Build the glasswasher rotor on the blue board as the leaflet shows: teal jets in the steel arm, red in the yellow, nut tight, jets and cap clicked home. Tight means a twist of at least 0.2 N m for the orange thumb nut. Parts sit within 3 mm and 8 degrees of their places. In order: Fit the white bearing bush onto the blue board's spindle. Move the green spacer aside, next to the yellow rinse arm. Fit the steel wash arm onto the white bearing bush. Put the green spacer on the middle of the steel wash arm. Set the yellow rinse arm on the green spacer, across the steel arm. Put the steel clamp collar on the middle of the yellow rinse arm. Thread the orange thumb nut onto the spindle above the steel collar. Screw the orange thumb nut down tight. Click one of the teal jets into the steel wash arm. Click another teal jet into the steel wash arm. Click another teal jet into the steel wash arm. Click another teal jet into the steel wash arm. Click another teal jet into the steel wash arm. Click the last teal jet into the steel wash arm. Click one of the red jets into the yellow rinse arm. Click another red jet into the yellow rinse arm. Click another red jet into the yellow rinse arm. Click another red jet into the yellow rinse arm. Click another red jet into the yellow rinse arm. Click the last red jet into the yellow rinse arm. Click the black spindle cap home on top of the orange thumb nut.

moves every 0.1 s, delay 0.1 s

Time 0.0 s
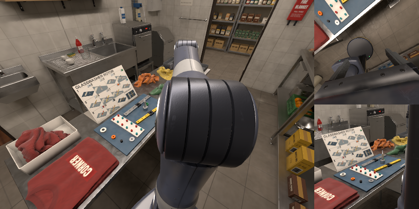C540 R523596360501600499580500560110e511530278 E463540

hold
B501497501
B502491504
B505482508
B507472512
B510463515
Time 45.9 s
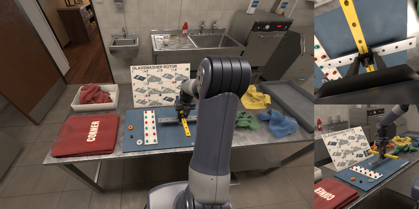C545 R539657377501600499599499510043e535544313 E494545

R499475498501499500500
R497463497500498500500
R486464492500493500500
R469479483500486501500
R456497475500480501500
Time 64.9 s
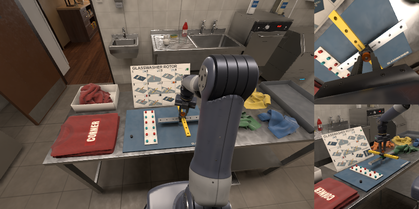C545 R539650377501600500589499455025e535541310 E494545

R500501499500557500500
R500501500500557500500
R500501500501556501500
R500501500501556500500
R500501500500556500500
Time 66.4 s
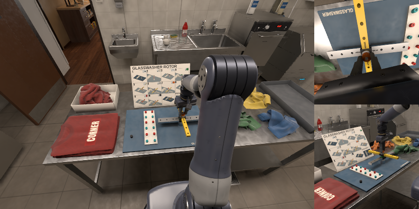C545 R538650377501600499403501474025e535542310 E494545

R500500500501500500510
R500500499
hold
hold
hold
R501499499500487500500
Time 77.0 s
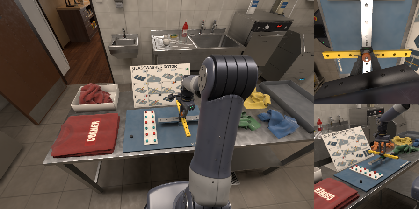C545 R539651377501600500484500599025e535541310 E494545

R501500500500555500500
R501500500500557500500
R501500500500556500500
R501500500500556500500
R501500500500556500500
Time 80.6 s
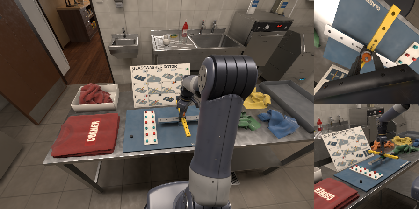C545 R539651377501600499457500410035e535542310 E494545

R501499499500444500500
R500500499500445500500
R500500500500444500500
R500499500500443500500
R501499499500445500500
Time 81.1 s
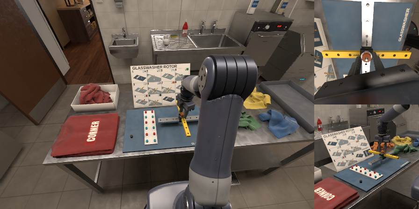C545 R539651377501600500559499419035e535542310 E494545

R501499499500445500500
R500500499500444500500
R500500500500444500500
R500500500500444500500
R501499499500445500500
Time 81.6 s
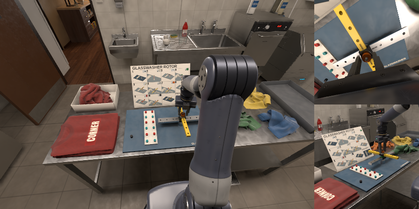C545 R539651377501600500599499511035e535542310 E494545

R501499499500445500500
R500499499500445500500
R500500500500444500500
R500500500500444500500
R500499499500444500500
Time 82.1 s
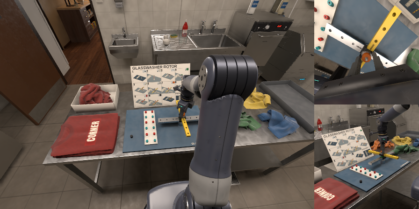C545 R539651377500600500540500592035e535542310 E494545

R500499499501444500500
R500499499501444500500
R501500499500444499500
R501500499500445499500
R500499499500448500465
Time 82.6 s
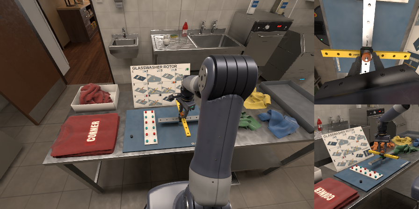C545 R539651377501600500439501579035e535542310 E494545

R500499499500468500500
hold
hold
R500500500500504500500
R500500500500523500500
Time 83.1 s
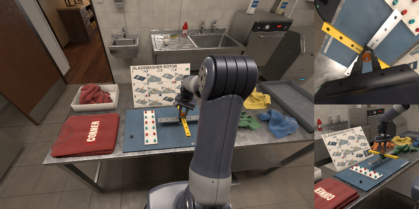C545 R539651377501600500414501551025e535542310 E494545

R500500500500544500500
R501500500500554500500
R501500500500556500500
R501500500501557500500
R501500500501556500500
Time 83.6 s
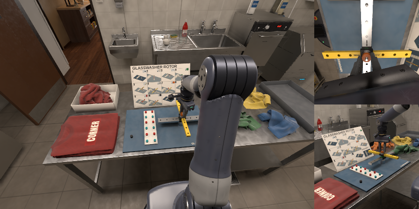C545 R539651377501600499483501599025e535542310 E494545

R501500500501556500500
R501500500501555500500
R501500500501555500500
R501500500501555500500
R501500500501556500500
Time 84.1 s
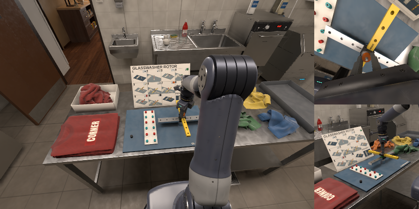C545 R539651377501600499577500563025e535542310 E494545

R501500500501556500500
R501500500500556500500
R501500500500555500500
R501500500500555500500
R501500500501556500500
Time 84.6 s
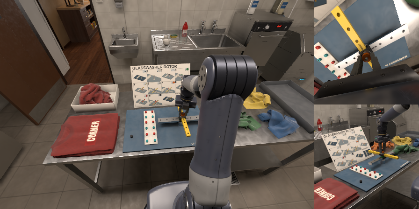C545 R539651377501600499593499464025e535542310 E494545

R501500500501556500500
R501500500500555500500
R501500500500557500500
R501500500500557500500
R501500499500555500500
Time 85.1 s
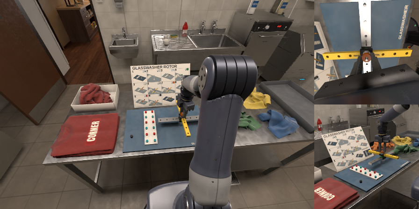C545 R539651377501600500513499401025e535542310 E494545

R501500499500554500500
R500500500500556500500
R500500500500557500500
R500500500500556500500
R501500500500552500500
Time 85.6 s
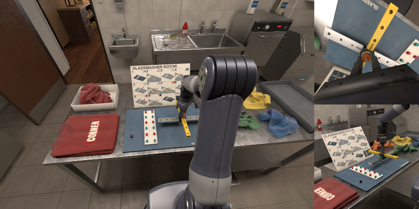C545 R539651377501600499420500439025e535542310 E494545

R501500500500532500500
hold
hold
R500500500500500500500
hold
hold
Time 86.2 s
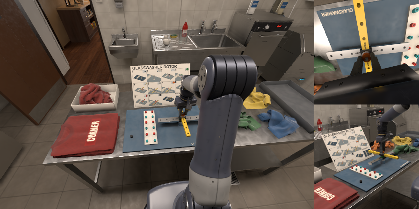C545 R539651377501600499403501475025e535542311 E494545

R500500500501500500515
R500500500501500500509
R501500499
hold
R500499499500496500500
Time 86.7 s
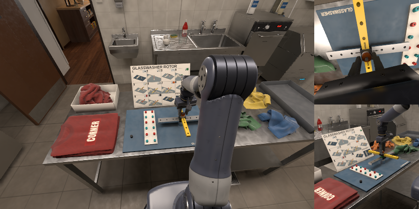C545 R539651377501600500403501475034e535542310 E494545

R500499499500476500500
R500500499500455500500
R500500499500447500500
R500499499500444500500
R501499499500444500500
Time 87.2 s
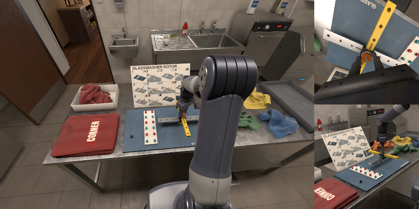C545 R538651377501600500449500414034e535542310 E494545

R501500499500445500500
R501500499500445499500
R500499500500445499500
R500499500500443500500
R501500499500444500500
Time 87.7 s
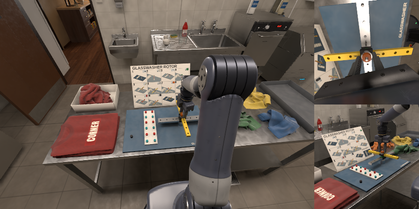C545 R539651377501600500549500413034e535542310 E494545

R501500499500444500500
R500499499500445500500
R500499499500444500500
R500499499500444500500
R501500500500444499500
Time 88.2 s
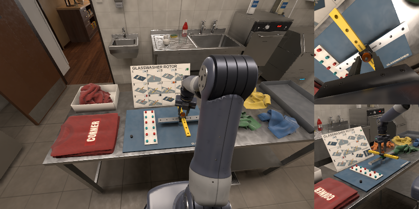C545 R539651377500600500600500500034e535542310 E494545

R501500500500444499500
R500499499500444500500
R500499499500445500500
R500500500500445500500
R500500500500444500500
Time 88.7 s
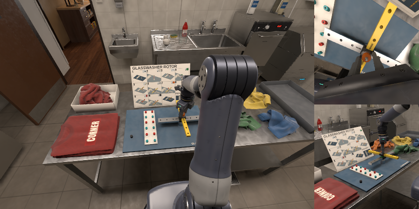C545 R539651377501600500549500587034e535542310 E494545

R500499499500444500500
R501499499500443500500
R501499499500444500500
R500500500501444500500
R500500500501445500500
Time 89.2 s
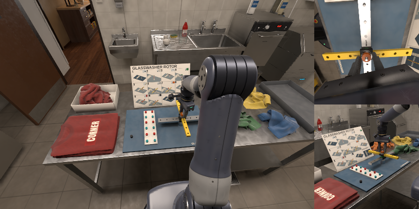C545 R539651377500600500448500585034e535542310 E494545

R500499499500449499465
R500499499500467499500
hold
hold
R500500500500504501500
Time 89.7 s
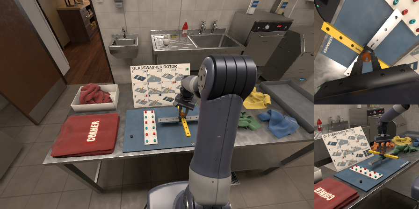C545 R539651377501600500413501550025e535542310 E494545

R500500500500523501500
R500500500501543500500
R500500500501553500500
R500500500501555500500
R500500500501554501500
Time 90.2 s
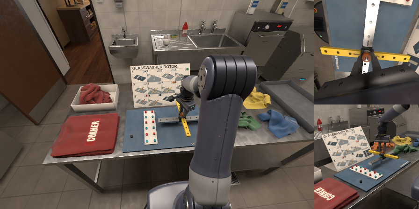C545 R539651377501600499470501596025e535542311 E494545

R500500500501555501500
R501500500501554500500
R501500500500554500500
R501500500501554500500
R501500500501555500500
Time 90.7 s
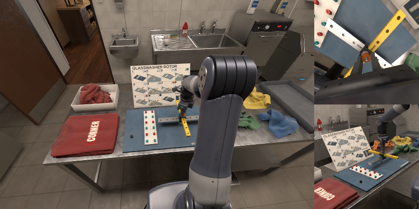C545 R539651377501600500567500574025e535542311 E494545

R501500500500554500500
R501500500500554500500
R501500500500554500500
R501500500501551500500
R501500500501538500500
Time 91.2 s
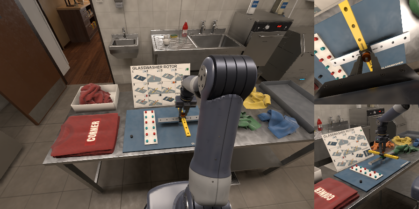C545 R539651377501600500599499483025e535542311 E494545

R501500500500524500500
R501500500500518500500
R501500500500516500500
R501500500500516500500
R501500500500516500500
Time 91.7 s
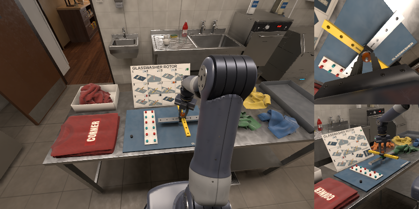C545 R539651377501600499585499448025e535542311 E494545

R501500500500516500500
R501500500500515500500
R501500500501512500500
R501500500501508500500
R501500500500506500500
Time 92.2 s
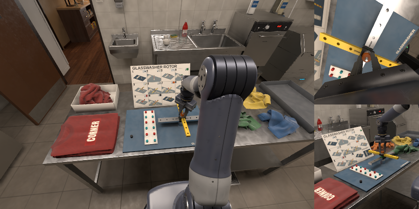C545 R539651377501600500571499430025e535542311 E494545

R501500500500506500500
R501500500500506500500
R500500500500500500500
hold
hold
